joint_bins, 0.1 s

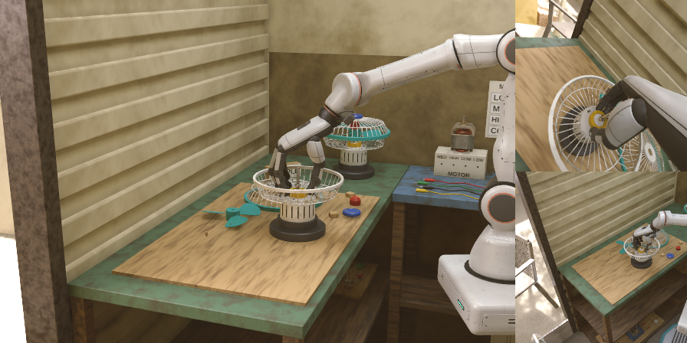R joints 27 -6 118 15 42 -52, 548 -166 983, 1 0 -100, 100 -4 1, 41, tips 22 33 176, 29 95 178, 6 95 178, -18 90 173, -40 93 155. Torso joints 412. Camera 665 1515 1490, -1 -96 -26, -100 1 0

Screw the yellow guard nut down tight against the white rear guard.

126 127 129 121 124 143 50 128 128 128 128 128 128 128 128 128 128 128 128 128 128 128 128
